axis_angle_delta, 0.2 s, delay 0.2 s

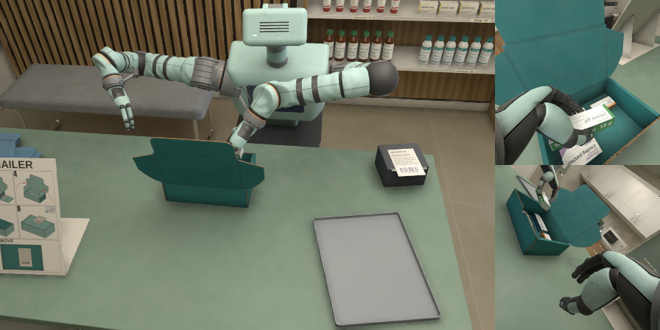R 357 -434 132, 22 12 -97, 84 48 25, 35, tips 13 15 104, 18 63 105, 4 63 105. L 446 -116 130, -24 -57 -79, -97 14 20, 25, tips 13 -20 104, 18 -57 105, 4 -58 105. Base. Camera 1428 128 967, -73 -14 -67, -15 99 -4

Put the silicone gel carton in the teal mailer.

right position: 0.0 0.0 0.0; rotation: 0.64 -0.62 0.46 0.1; gripper: 3.5; thumb: 0.0 0.0 0.0; middle: 0.0 0.1 0.0
left position: -0.5 -9.2 -1.2; rotation: -0.55 -0.32 -0.78 5.9; gripper: 1.0; thumb: 0.3 -1.6 -0.4; index: -0.1 1.1 -0.3; middle: 0.0 0.5 -0.2
base: 0.0 0.0 0.0
